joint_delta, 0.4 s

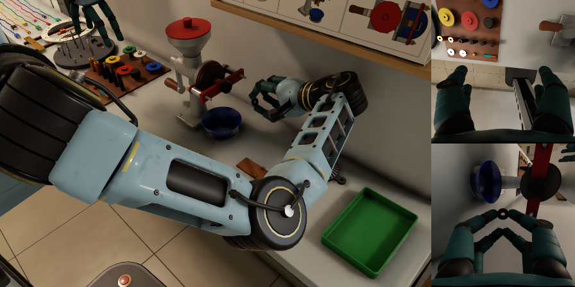R joints 32 37 -25 74 -75 78 100, 540 -171 114, 10 89 -45, 5 45 89, 15, tips 19 -16 130, 19 15 131, -19 5 131, -19 -7 130. L joints 90 65 -80 118 95 -99 143, 417 253 223, 0 0 -100, 0 -100 0, 112, tips 19 66 131, 19 -66 131, -19 -66 131, -19 66 131. Torso joints 703. Base. Camera -2 -539 595, 52 51 -69, 64 -76 -8

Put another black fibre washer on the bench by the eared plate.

R525560417595364490619485t500504499i500494498m500493497r500507497 B500500500
